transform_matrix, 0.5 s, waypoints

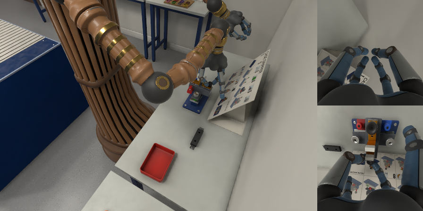R 593 38 160, 11 -12 -99, 73 68 0, 19, tips 0 -19 178, 121 0 175, 1 20 178, -117 0 177. L 674 459 238, 75 27 -60, -11 95 29, 19, tips 0 19 179, 20 0 179, 0 -19 179, -19 0 179. Base. Camera 654 -721 845, -27 57 -78, 90 43 0
right matrix: -0.674 0.732 0.105 0.593 0.722 0.682 -0.118 0.038 -0.158 -0.003 -0.987 0.160; gripper: 0.019; thumb: 0.000 -0.019 0.178; index: 0.121 0.000 0.175; middle: 0.001 0.020 0.178; ring: -0.117 0.000 0.177
left matrix: -0.654 -0.105 0.750 0.674 0.156 0.950 0.269 0.459 -0.741 0.293 -0.605 0.238; gripper: 0.019; thumb: 0.000 0.019 0.179; index: 0.020 0.000 0.179; middle: 0.000 -0.019 0.179; ring: -0.019 0.000 0.179
base: 0.000 0.000 0.000

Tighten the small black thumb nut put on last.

right matrix: -0.997 0.047 0.069 0.594 0.047 0.999 -0.002 0.037 -0.069 0.001 -0.998 0.160; gripper: 0.024; thumb: 0.000 -0.022 0.178; index: 0.122 0.000 0.174; middle: 0.001 0.022 0.178; ring: -0.119 0.000 0.176
left matrix: -0.654 -0.105 0.749 0.674 0.156 0.950 0.270 0.459 -0.740 0.294 -0.605 0.238; thumb: 0.000 0.020 0.179; index: 0.020 0.001 0.179; middle: 0.000 -0.020 0.179
